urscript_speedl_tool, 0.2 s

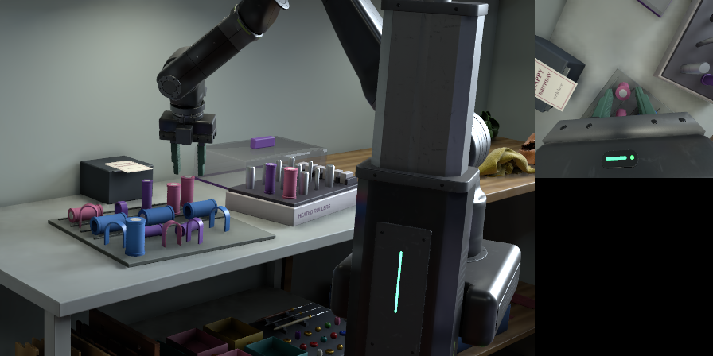R -141 425 1814, 4 97 25, 99 0 -13, 40. Base. Camera 514, 1 23 97, 100 -6 0

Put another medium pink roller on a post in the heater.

speedl(in_tool([-0.023, -0.001, 0.087, 0.05, 0.03, 0.01]), a=5)
rq_move(161)
set_base([0.000, 0.000, 0.00])
